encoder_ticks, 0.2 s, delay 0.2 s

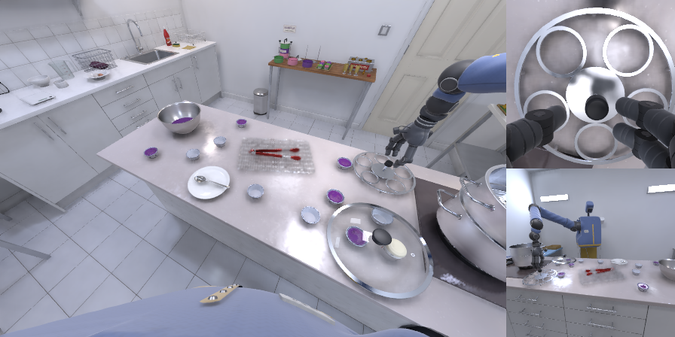R joints -56 131 35 92 -62 20 132, 793 -531 117, 0 -1 -100, 100 -7 0, 51, tips 0 -38 177, 15 36 178, -15 36 178. Torso joints 752. Base. Head 10 48. Camera 134 6 666, 65 12 -75, 18 -98 -1
1415,3544,2446,3096,1345,2278,3549,51,0,-38,177,15,36,178,-15,36,178,752,0,0,2048,2166,2595

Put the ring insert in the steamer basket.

1400,3546,2445,3087,1357,2274,3548,41,0,-33,177,15,31,178,-15,31,178,752,0,0,2048,2166,2595
